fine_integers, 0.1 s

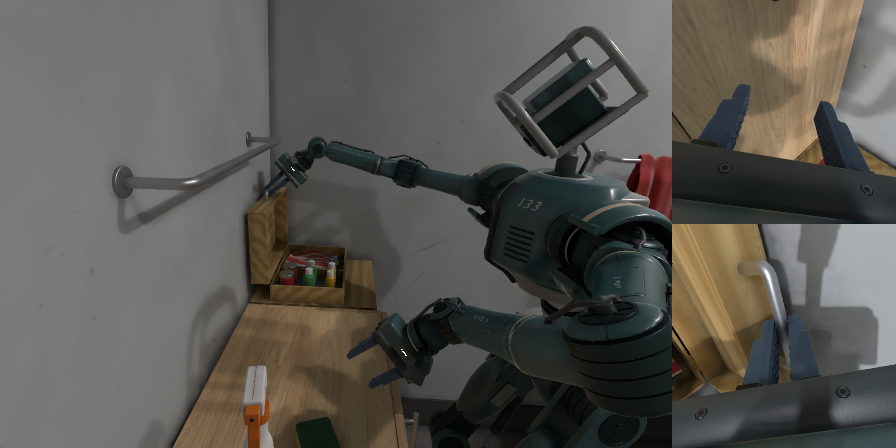R 702 -477 306, 74 -4 -68, 68 -4 74, 10. L 432 152 100, 66 -30 -69, 63 -29 72, 58. Base. Camera 513 781 585, -2 -95 -30, -100 1 3
70160,-47693,30561,17747,16778,7433,1015,43210,15212,10034,20246,12998,5608,5838,0,0,0

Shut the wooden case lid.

68685,-47603,30859,17690,16808,7423,862,43158,15236,10077,20240,12997,5613,5838,2,-1,1
